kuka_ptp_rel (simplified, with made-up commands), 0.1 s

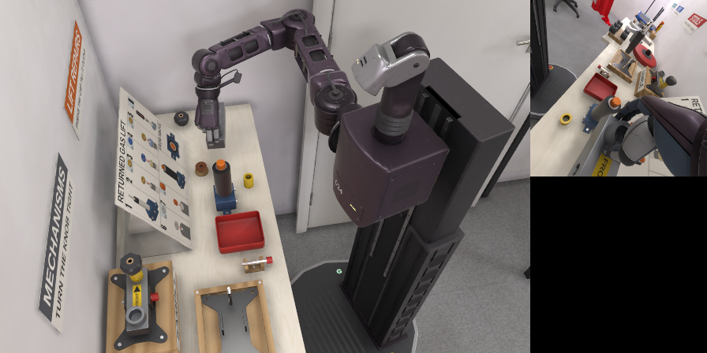R joints 84 107 -89 114 111 -72 -60, 287 -408 222, -10 -18 -98, 45 87 -21, 40, tips 12 16 104, 19 68 105, 5 70 105, -8 35 47, -18 35 43. Torso joints 680. Base. Camera 541 494 1190, -25 -57 -78, -91 41 -1

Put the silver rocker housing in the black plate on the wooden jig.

PTP_REL {A1 -2.97, A2 -1.54, A3 5.06, A4 3.14, A5 0.15, A6 0.16, A7 4.92}
GRIP(25.3)
